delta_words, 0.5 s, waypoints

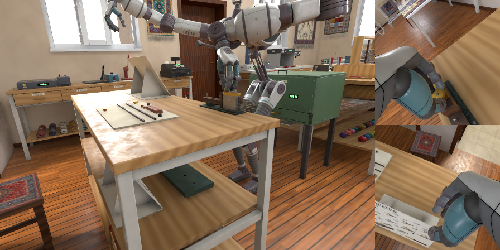R -462 -264 1609, 55 83 4, -73 50 -46, 30, tips 21 33 153, 30 83 154, 6 83 154. L 165 106 910, -2 100 0, -39 0 92, 17, tips 23 -40 152, 33 -77 154, 9 -77 153. Camera 1034, -1 29 96, 100 4 0

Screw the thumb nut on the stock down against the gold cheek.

R up 1 tipaway 0 close 1t500500500i500500500m500500500 L right 2 up 1 cw 35 close 15t499491498i499505499m500503499
